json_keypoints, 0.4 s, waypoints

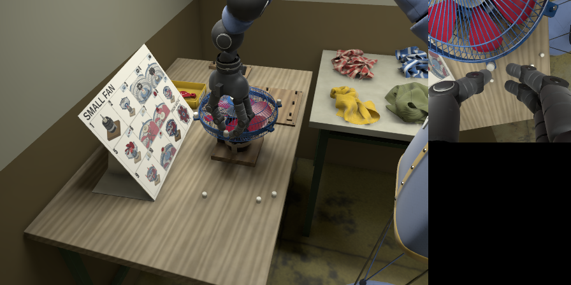R 631 36 196, 0 0 -100, -98 19 0, 22, tips 0 -25 179, 15 19 178, -15 20 178. Base. Camera 317 779 782, 34 -70 -62, -91 -41 -4
{"arm": {"points": [630.5, 36.5, 315.7, 651.5, 32.6, 195.8, 610.5, 40.3, 195.6], "thumb": [0.0, -24.8, 179.0], "index": [15.2, 19.3, 178.2], "middle": [-15.2, 19.5, 177.6]}, "base": [0.0, 0.0, 0.000]}

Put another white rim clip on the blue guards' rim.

{"arm": {"points": [664.1, 96.6, 296.7, 680.7, 101.3, 176.4, 644.1, 89.1, 177.0], "thumb": [0.0, -21.5, 176.8], "index": [15.2, 18.5, 178.1], "middle": [-15.2, 19.6, 177.6]}, "base": [0.1, -0.1, -0.001]}
